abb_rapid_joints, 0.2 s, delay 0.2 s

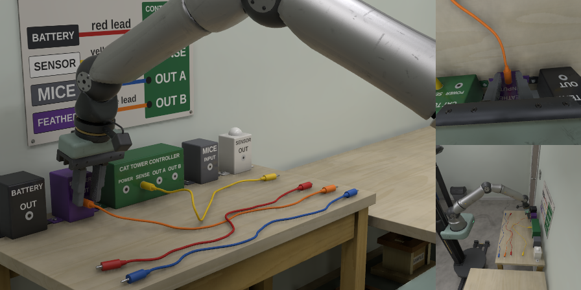R joints -21 54 -11 66 7 47 11, 733 168 49, 24 0 -97, 0 100 0, 26. Torso joints 468. Base. Camera -251 847 419, 68 -70 -23, -72 -70 0
MoveAbsJ [-20.5,54.5,-10.9,65.6,7.2,47.2,11.0], vmax, fine, tool0;
g_MoveTo 26.3;
Set_torso [468.4];
Set_base [0.0,0.0,0.0];

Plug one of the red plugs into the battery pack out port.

MoveAbsJ [-20.4,43.5,-5.3,80.9,4.9,41.1,-2.1], vmax, fine, tool0;
Set_base [0.0,-0.1,0.0];
